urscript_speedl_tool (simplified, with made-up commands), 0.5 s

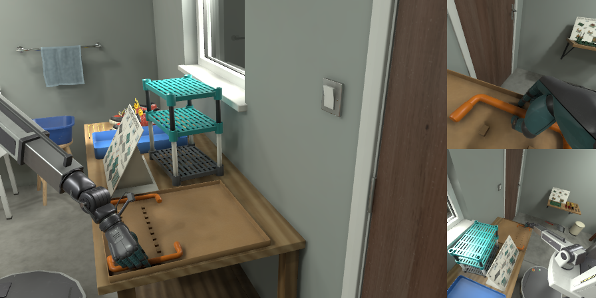R -237 719 984, 47 87 18, 34 0 -94, 9, tips 15 27 122, 15 67 123, 6 36 87, -9 31 78, -18 32 71. Base. Camera 738, -1 36 93, 100 2 0

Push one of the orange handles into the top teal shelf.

speedl(in_tool([0.000, -0.001, 0.000, 0.00, 0.00, 0.00]), a=5)
rq_move(250)
set_thumb([-0.001, 0.013, 0.000])
set_index([0.000, -0.009, 0.000])
set_middle([0.000, 0.000, 0.000])
set_ring([0.000, 0.000, 0.000])
set_little([0.000, 0.000, 0.000])
set_base([0.000, 0.000, 0.000])
